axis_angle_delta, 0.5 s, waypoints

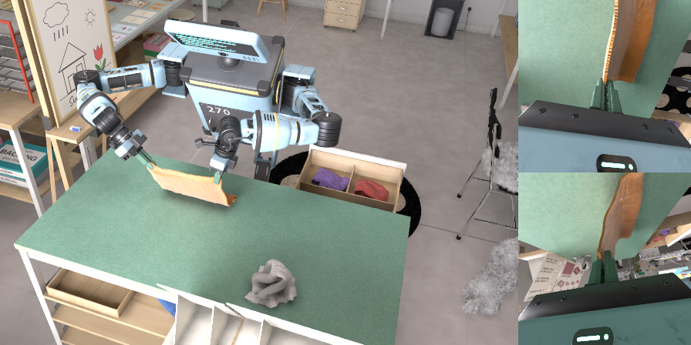R 496 -157 982, 1 71 -70, -100 2 1, 3. L 503 89 991, 0 -21 -98, -100 4 -1, 3. Base. Camera 1663 538 2019, -75 -20 -63, -28 96 4

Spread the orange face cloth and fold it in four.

right position: 5.9 -0.3 -5.1; rotation: -0.35 -0.47 -0.81 0.3; gripper: 0.0
left position: 5.9 -0.3 -5.1; rotation: 0.23 -0.95 -0.21 0.3; gripper: 0.0
